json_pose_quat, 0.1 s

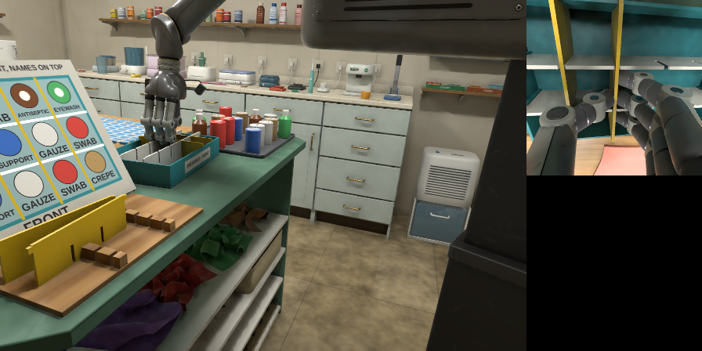R 731 -20 866, -6 12 -99, -49 86 13, 0, tips 0 -11 175, 30 10 178, 0 10 178, -30 10 178. Base. Camera -130 513 1109, 64 -69 -33, -72 -69 5
{"arm": {"position": [0.731, -0.020, 0.866], "rotation": [0.011, 0.252, -0.965, -0.067], "gripper": 0.000, "thumb": [0.000, -0.011, 0.175], "index": [0.030, 0.010, 0.178], "middle": [0.000, 0.010, 0.178], "ring": [-0.030, 0.010, 0.178]}, "base": [0.000, 0.000, 0.000]}

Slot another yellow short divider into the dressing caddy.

{"arm": {"rotation": [0.010, 0.253, -0.965, -0.067], "thumb": [0.000, -0.012, 0.175], "index": [0.030, 0.011, 0.178], "middle": [0.000, 0.011, 0.178], "ring": [-0.030, 0.011, 0.178]}}
